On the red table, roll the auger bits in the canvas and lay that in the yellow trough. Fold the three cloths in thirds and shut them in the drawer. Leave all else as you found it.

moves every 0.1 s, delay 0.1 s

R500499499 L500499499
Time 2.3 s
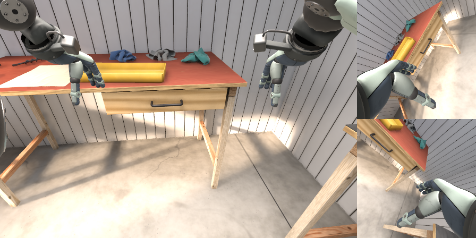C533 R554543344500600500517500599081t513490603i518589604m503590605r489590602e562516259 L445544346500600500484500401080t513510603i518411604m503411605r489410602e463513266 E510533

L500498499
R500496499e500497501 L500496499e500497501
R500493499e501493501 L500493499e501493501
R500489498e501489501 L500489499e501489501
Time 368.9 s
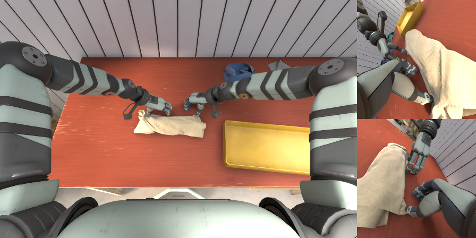C562 R516664347485598487413493549031t512517604i518561605m503561605r490561602e580569307 L478664344501600509400501500069t513502604i518419606m503420605r490419602e426561309 E500562

R502502504 L500501502t500499500
R502502505t498499500 L500501502
R501502504 L499501502
R501502504t499500500 L499501502t498499500
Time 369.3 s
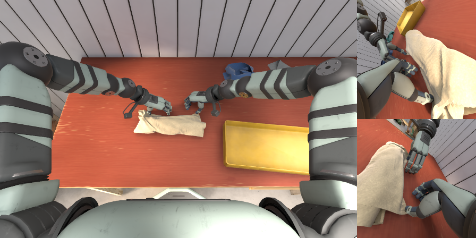C562 R516664349485598487413493549031t512517604i518561605m503561605r490561602e579569307 L478664345501600508400501500069t514502604i518419606m503420605r490419602e426561309 E500562

R501502504 L499501502
R501502505 L500501502
R501502505 L500501502t498499500
R502502505 L499501502t497500500
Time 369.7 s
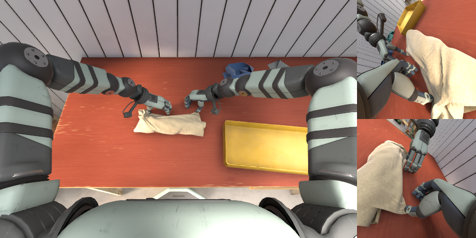C562 R517664351485598487413493549031t513517604i518561605m503561605r490561602e579570308 L477665346501600509400501500069t514501604i518419606m503420605r490419602e426562309 E500562

R502502504t497501500 L499501502
R501502504t497501501
R501502504 L500501501
R501502504 L500501502
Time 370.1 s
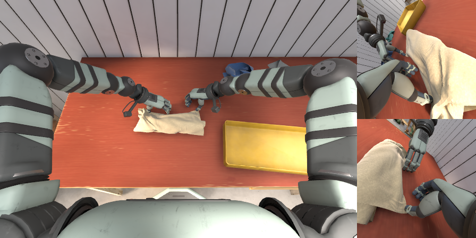C562 R517663353485598487413493549030t513518605i518561605m503561605r490561602e578570308 L477665347501600509400501500070t511502604i518419606m503420605r490419602e426562309 E500562

R501503504 L499501502
R501503503 Lt500499501
L500501501
Rt496499499
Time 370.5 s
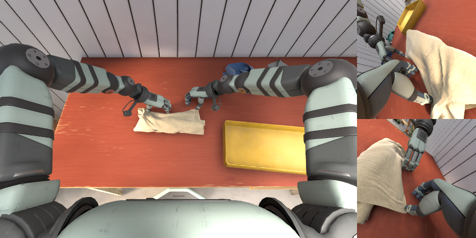C562 R517663354485598487413493549030t513519605i518561605m503561605r490561602e577571308 L477665347501600509400501500070t512502605i518419606m503420605r490419602e426562309 E500562

hold
Lt500499500
R501499500t496496499i500503500m500502500r500503500 L499497499t500505499i500495500m500495500r500495500
R501494499t497492499i500506500m500506500r500506500 L498490499t501509498i500493499m500491500r500493500
R501486498501501501500t498487499i500509500m500509500r500509500 L497481498500497499500t501510497i500493498
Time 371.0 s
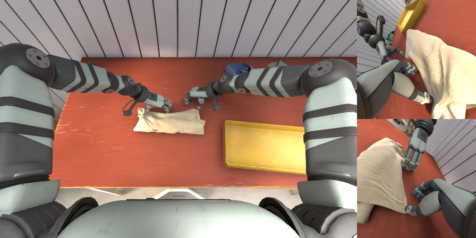C562 R517663354485598487413493549033t510517604i518562605m503562605r490563602e578570308 L477664347501600509400501500075t512504605i518416606m503417605r490417602e426561309 E500562

R500478495501502501500t502488500i500511500m500511500r500511500 L496474494501491498500t501505499m500495500r500495500
R498476491502506500500t503489501i500511500m500511500r500511500 L496475490501485498500i500497499
R496480487503510499500t503490501i500511500m500511500r500511500 L496482489501482498500
R496486484503513498500t501490500i500511500m500511500r500511500 L497487490501481498500r500499500
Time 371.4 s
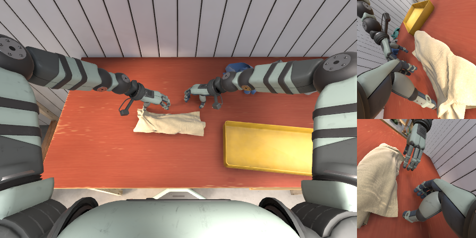C562 R517655351484598490417492554060t512503604i518575605m503575605r490575602e582562305 L475655345502600510401503485080t513511603i517413605m503411605r489410602e419552304 E500562

R496490484503514498500t501490499i500511499m500511500r500509500 L497490491501480498500
R496492484504514498500t500491499i500509499m500510500r500508500 L498491491501480498500
R495492484504514499500r500506500 L498491490501480498500
R496492483503514499500 L498492489501481498500
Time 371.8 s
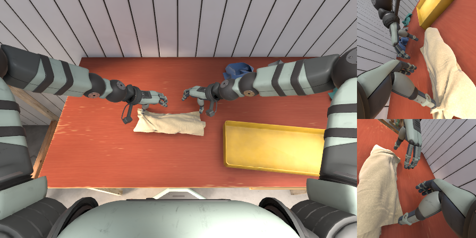C562 R515651345486599498429491569081t513491604i518588604m503588605r490587602e584557303 L474651341501599511410506458080t513511603i518412604m503411605r489410602e415548301 E500562

R496492483503514499500 L498493489501481497500
R495492484504514499500r500501500 L499494490501481496500e489502495
R495494485504514500500 L499495490501481495500e492505497
R495496485503513501500 L500498490501481494500e494506499
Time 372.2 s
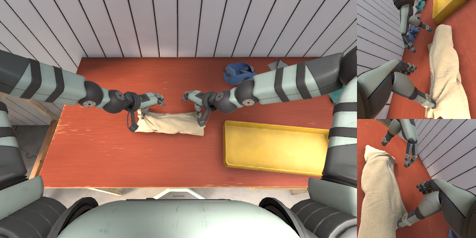C562 R513648339487599506444488582081t512489603i518589604m503590605r490590602e583555304 L474648338503599513425511435080t513511603i518412604m503411605r489410602e410548299 E500562

R496498485503513503500 L501498490501482493500
R496499486503513504500e495508504 L502499490501482492500
R497501487503513504500 L503501490501483492500
R497502487503513505500 L503502490502483491500
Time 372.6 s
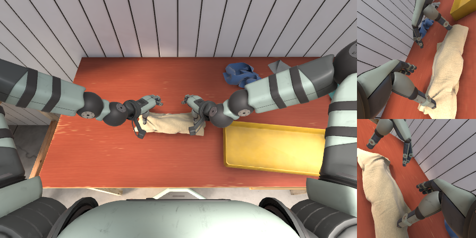C562 R511648334485598513461482590081t512489603i518589604m503590605r490590602e580557305 L474647334509598516447519417080t513511603i518412604m503411605r489410602e409552299 E500562

R497502487504513505500 L503502491502483490500
R496502488504513505500 L503502491501483491500
R496502489503511505500 L503502491501485492500
R497502491502509505500 L503502492501488493500
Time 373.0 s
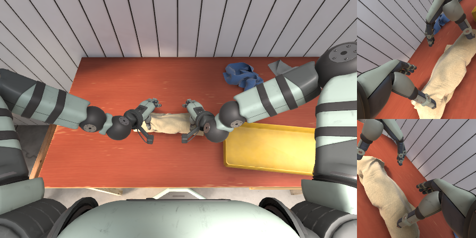C562 R510648330481596521480475595081t512489603i518589604m503590605r490590602e576564308 L476648331517596521471526408080t513511603i518412604m503411605r489410602e408559300 E500562

R498501492502507503500 L502502494501491494500
R499500494501505502500 L502501496501494496500
hold
L501499498500499500500
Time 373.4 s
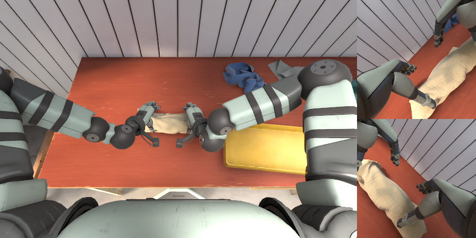C562 R509649327478594525490472596081t512489603i518589604m503590605r490590602e576573309 L477649329522594525484529405080t513511603i518412604m503411605r489410602e408564301 E500562

hold
hold
hold
R499500499 L500502499
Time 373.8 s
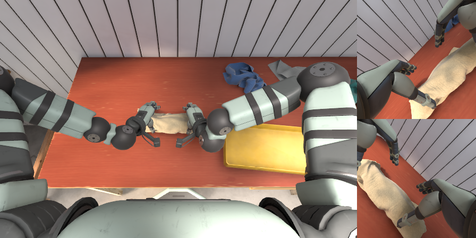C562 R509649328479594525490472596081t512489603i518589604m503590605r490590602e576573309 L477649329521595525485528405080t513511603i518412604m503411605r489410602e408564301 E500562

R499502500 L500504500
R499504500 L501505500
R498505500 L501505500
R498505500 L501505500
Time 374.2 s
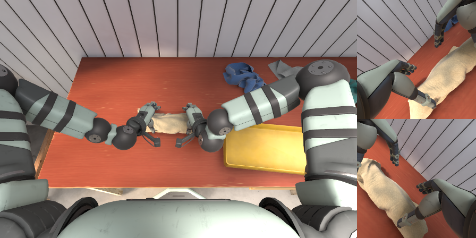C562 R509651328479594525490472596081t512489603i518589604m503590605r490590602e574572309 L477651329521595525484528405080t513511603i518412604m503411605r489410602e409565302 E500562

R498504500 L501506500
R499504500499500500500 L501506500
R499505499 L501506499499500500500
R499505499 L501505500
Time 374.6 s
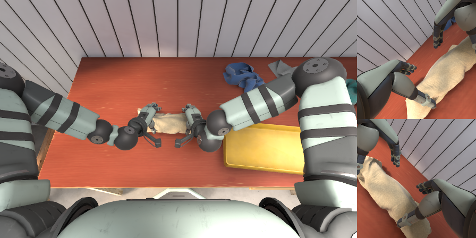C562 R508653329479595524490473596081t512489603i518589604m503590605r490590602e572571310 L477653330521595524484528405080t513511603i518412604m503411605r489410602e411567303 E500562

R499505500 L501505500
R499504500 L501505499
R499505500499500500500 L501506499
R499505499 L500506499499500500500
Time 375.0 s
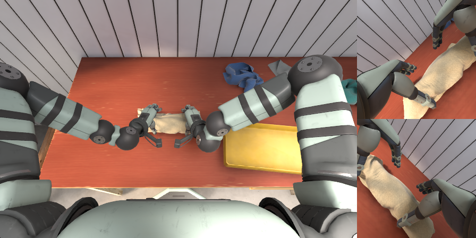C562 R508656329479595524490474596081t512489603i518589604m503590605r490590602e570570310 L478656330521595524485527405080t513511603i518412604m503411605r489410602e412568304 E500562

R500505499 L500506499e499506499
R500505499499500500500 L500505499499500500500e498506498
R500505499 L501505499
R500505499 L500505499
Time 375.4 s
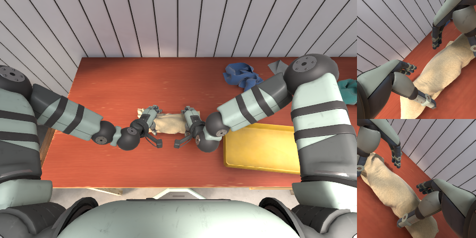C562 R508658329479595522490475596081t512489603i518589604m503590605r490590602e568570311 L478658330521595522485526405080t513511603i518412604m503411605r489410602e412570304 E500562

R500505499499500500500 L500506499499500501500
R500505499 L500506499
R500505499 L501505499499500500500
R500505499499500500500 L500505498
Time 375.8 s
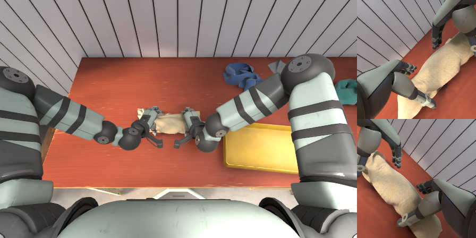C562 R507661329479595521490476597081t512489603i518589604m503590605r490590602e566570311 L478661330521596521484524404080t513511603i518412604m503411605r489410602e412572304 E500562

R500503499 L500503499
hold
hold
Ri500499500m500499500r500499500 L501499499499500500500i500501500m500501500r500501500
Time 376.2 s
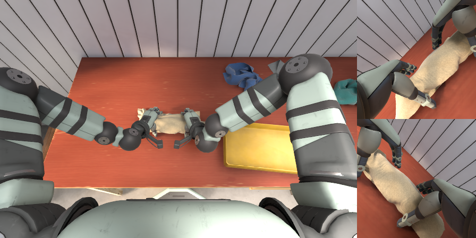C562 R507662329479596521490477597081t512489603i518589604m503590605r490590602e566570311 L478662330521596521484524404080t513511603i518412604m503411605r489410602e413572304 E500562

R501499499499501500500t500503501i500496501m500496500r500496500 Lt500496501i500504501m500504500r500504500
Rt500507501i500493501m500492500r500492500 L500500499499500500500t500493501i500507501m500507500r500507500
R501500499499500500500t500510501i500491501m500490500r500490500 L500500499499500500500t500490501i500508500m500510500r500510500
R500499499499500500500t500510501i500490500m500489500r500489500 L500500499499500500500t499490500i500506499m500511500r500511500
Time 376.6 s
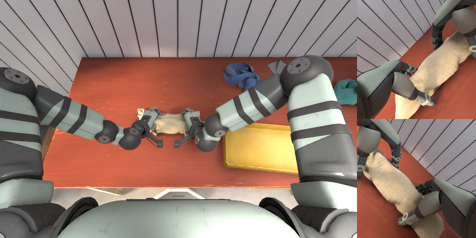C562 R508662329479596519490478597074t513496604i518582605m503582605r490583602e566571311 L478662330521596519484522404072t513504604i517421607m503417605r490417602e412572304 E500562

Rt500510500i500490500m500489500r500489500 L500500499499500500500t499490500m500511500r500511500
R500500499499500500500t500510500i500489500m500489500r500489500 L500500499499500500500t500489500i500504499m500511500r500511500
Rt500511500i500489500m500489500r500489500 L500500499499500500500t500489500i500507499m500511500r500511500
R500499500499500500500t500512500i500489500m500489500r500489500 L500500499499500500500t500488500i500510500m500512500r500511500
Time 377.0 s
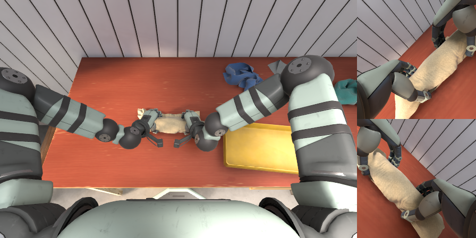C562 R508662329479596518490480597050t513506605i518569605m503569605r490569602e567571311 L478662330521596517484521403050t513492604i517428605m503431605r490431602e412572304 E500562

R500499500499500500500t500511500i500489500m500488500r500489500 L500500499499500500500t500489500i500511500m500512500r500511500
R500500500499500500500t500511500i500488500m500488500r500489500 L501500500499500500500t500490500i500511500m500512500r500511500
R500500499499500500500t500510500i500494500m500495500r500494500 L501500500499500500500t500490500i500511500m500505500r500505500
R500500499499500500500t500502500i500494500m500495500r500495500 L500500499t500491500i500505500m500505500r500505500
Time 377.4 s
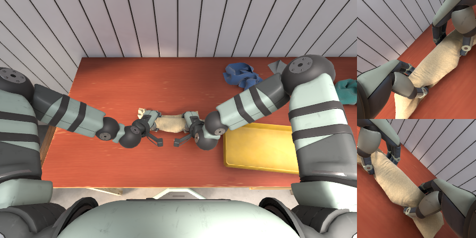C562 R508662329479596517490481598033t513513605i518560606m503558606r490557603e567570311 L478662330521596516484519403030t512484605i517440605m503442606r490443602e411571304 E500562

R500500499499500500500t500507499i500493499m500497499r500494500 L500501499499500500500t500501500i500506500
R500500500499500500500t501512498i500490498m500495499r500494500 Lt501493499i500504499m500505499r500506500
R500500499499500500500t501514497i499490497m500495498 L500502499498500500500t501489497i500507498m500506498r500507500
R500500499499500500500t501515497i499490497r500496499
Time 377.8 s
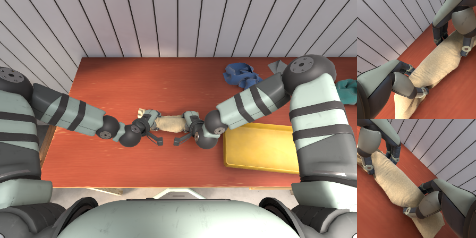C562 R507662330479597515491482598032t513512605i518557606m503556606r490553603e567570311 L478662331521597515485518403027t512484605i517444605m503444606r489446603e411571303 E500562

R500501498t500516497m501495498 Li500504499r500503499
R500501498499500500500t500517497i500490497r500495498 L499503498499500501500r500504498
Rt500518497
Rt501519496i500489497m500495498 Lr500503499
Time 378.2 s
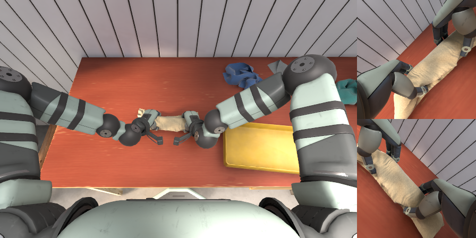C562 R507662330479597514491483598031t513513605i518557605m504555605r489553603e568570311 L478662331521597514484517403024t513482604i517445605m503445605r489447602e411571304 E500562

Lr500502499
Rr501496499 Lt500491499
hold
Lr500501500
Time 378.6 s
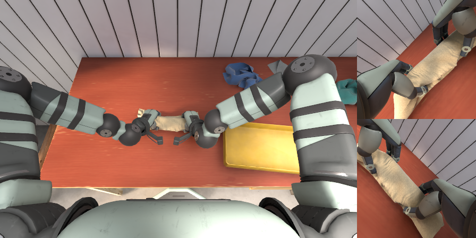C562 R507662330479597514491483598030t514513604i518557605m503555605r489553603e568570311 L478662331521597514484517403024t513482604i517445605m503445605r489447602e411571304 E500562

hold
R500501499
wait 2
R500500499t500521496i499488497m500494499
R500500499499499499500t501527493i499485495m500493497r500495498 L499503498
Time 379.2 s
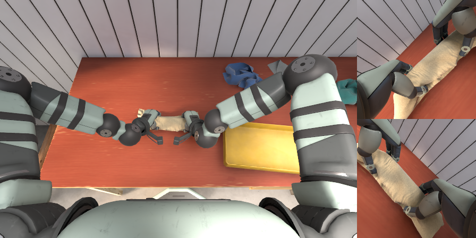C562 R507662330479597514491484598029t514514604i518557605m503555605r490553603e568570311 L478662331521597514484517403023t513481605i517445605m503445605r489446602e411571304 E500562

R501500499i499484495m501492497
R501501499t501527492i500484495m501492497
L500503498
R501501499 L500502498
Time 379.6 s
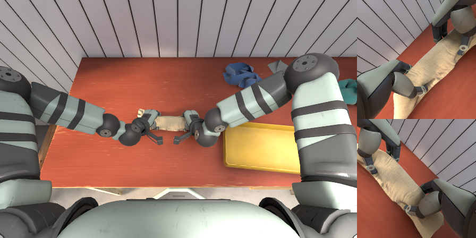C562 R507661330480597513490484598025t515517604i517555605m504554605r489551602e568569311 L478662331521597514484517403023t513481605i517446605m503445605r489446602e411571304 E500562

Ri500484495
Rm500492497
R500502498t500525492i499484495
hold
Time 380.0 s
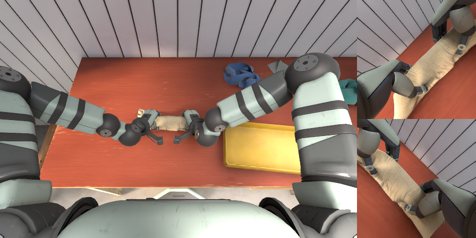C562 R508661330480597513490484598022t515519604i518554605m504553604r489550602e568569311 L478661331521597514484517403022t513480605i517446605m503445605r489446602e411570304 E500562

hold
Rm500492498
hold
Rt500526492i500484495
hold
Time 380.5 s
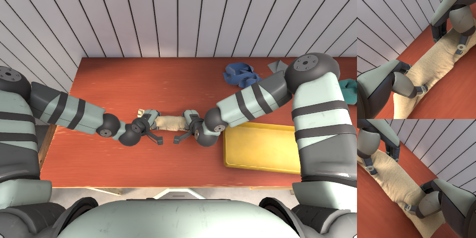C562 R507660330480597513490484598022t515519604i517554605m503552605r489550602e568569311 L478661331521597514485517403022t513480605i517446605m503445605r489446602e411570304 E500562

Ri500483495m501492497
R501503497500500500500t500527492i499483495m501491497
R501502497 L499501499499500500500
R501501498499500500500 L499500500498500500500
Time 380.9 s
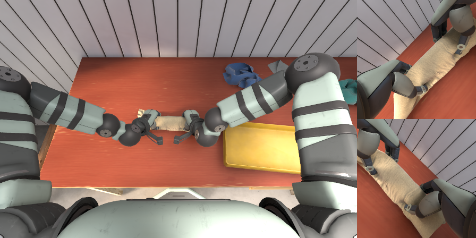C562 R507660330479597514490484598020t515519604i518553605m504551605r490548601e568569311 L478661331521597513484517403021t513479604i517446605m503445605r489447602e411570304 E500562

R500499499498500499500t500527491i499483494e502502499 L500498500498500500500t500493499i500503500
R501497499498500499500m500492497 L500496500498500500500
R501495498498500500500m500492497r500499500 L500494499498500500500t500493499m500503500r500501500
R500493497498500500500 L500493499497500500500t500491498i500504499m500503500
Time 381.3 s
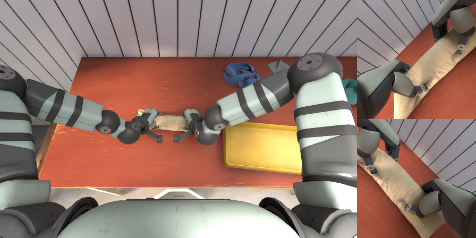C562 R508659329480597510490488599015t515521604i517552605m504546603r490548601e569568310 L478660330521597510484514402018t513478604i517447605m503448605r489447602e410568302 E500562

R500493498498499500500i499483495 L500492499497500500500t500490498i500505499m500503500r501501500
R500493498498499500500r500499500 L500492499t500490497i500505498m500503499r501502499
R501492499498500500500t501517494i500490497m500498500 L500493499498500500500t501490497i500506498m500503499
R500493499497500501500t502516494i500490497m500497500 L500493499497500501500t501491497i500506498m500503499
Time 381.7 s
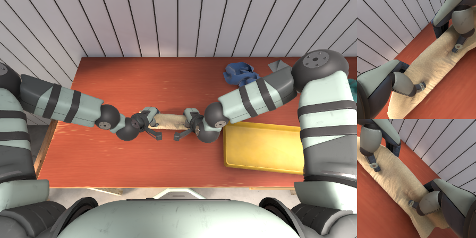C562 R508657329480598507490491599000t513532602i517544603m504543603r490547601e570566310 L478657330521597507484510402007t513471603i518450604m503451604r490449601e410565302 E500562

R500493500t502517493i500489495m500496499r500499500 L500493499497500501500t501491498i500506499
R500493499498500500500t502517493i499487495m500495499 L501493499498500500500t501491497m500502499
R500494498t502518493 L501494500499500500500t501490497i499507498m500502500
R500495498499500500500r500499500 L500496499499500500500t501488496i499509497m500503499
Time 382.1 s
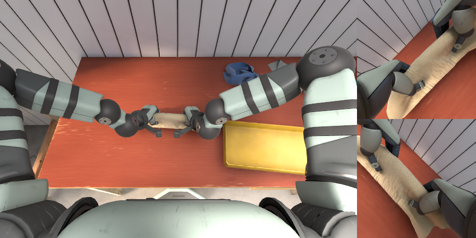C562 R508654329479598504490494599000t513532602i517544604m503542603r490546601e570564309 L477655330521598503484507401005t513469603i518450605m503453604r490450601e411562302 E500562

Rm501495498 L500497499t501488495m500504499
Rt502517493i500487495 Lt501487495i500510497
Rt501514495i500488496m500497499 Lt501487495i500510497m500503499r500501500
Rt501512495i501489496 Lt501486494m500503499
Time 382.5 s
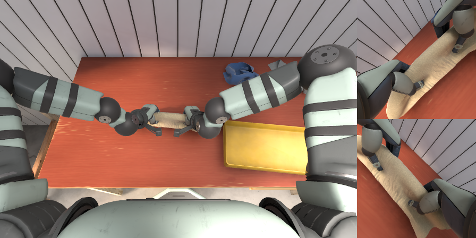C562 R508654329479598504490494599000t513532603i515544605m504541604r490545601e571563309 L478654330521598503485506401001t513467602i518452605m503455604r490450601e411561302 E500562

Rt501511497i502490497 Lt502485494i499512496m501504499
Rt500509498i501492498m500498500r500501501 Lt502483493i499512495r500501500
Rt500507498m501499500 Li499513494m501505498
Rt499503500i500495499m500500501 Lt502482492i499513495r500501500
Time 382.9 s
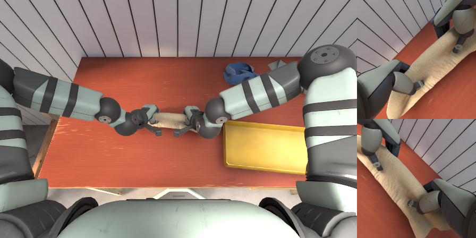C562 R508654329479598504490494599001t514530604i517546606m503541604r490546602e571564309 L478654330521598503485506401000t514466602i518453604m504456604r490451601e411561302 E500562

Rt499499501i500496499m500501501 Lr500501500
Lr500501500
Li498513495r500501500
Rt499506499m500499500 Lr500501500
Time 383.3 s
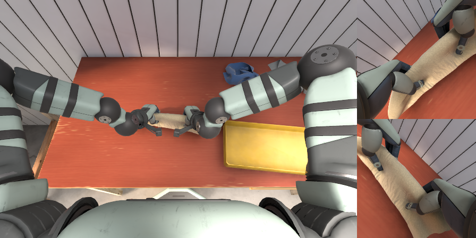C562 R508654329479598504490494599009t513523606i518546607m503542605r490546602e571564309 L478654330521598503485506401000t514466602i518453605m504456604r490452601e411561302 E500562

hold
Lr500501500
hold
Rt500508498i500494498m500499499 Lt502481491i499514494m500505498r500501500
R500496499499500500500t500516495i499489496m501496498r500499500 L500497499499501500500t502478489i499516493m500506497r500502499
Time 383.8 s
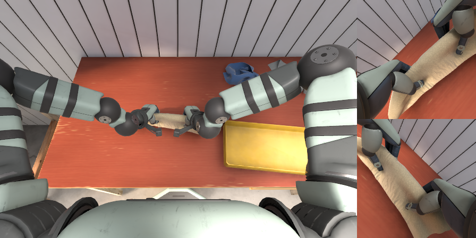C562 R508654329479598504490494599008t513523605i518546607m503542605r490546602e571564309 L478654330521598503485506401000t514466602i517453605m504457604r490453601e411561302 E500562

R500494500498500500500t502527490i499483493m501494496r500498499 L501495499
R500495500498499500500t503535484i498478489m501491495r500496498 L500495499499500500500
Lt503478489
Rt503531486i502481491
